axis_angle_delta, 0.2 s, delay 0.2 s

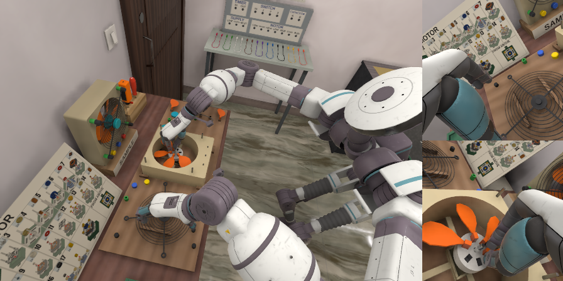R 833 -208 912, 7 -5 -100, 93 36 5, 0, tips 21 45 153, 25 68 156, 9 55 78. L 863 164 1017, 0 0 -100, -94 34 0, 119, tips 22 14 152, 30 -130 154, 6 -130 154. Base. Camera 860 443 1697, -20 -64 -74, -98 17 11

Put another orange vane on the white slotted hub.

right position: 0.3 0.3 0.0; rotation: 0.07 -0.02 1.00 10.8; thumb: 0.3 0.9 -0.3; index: 0.1 -1.1 -0.4; middle: 0.0 0.0 0.0
left position: 0.0 0.0 0.0
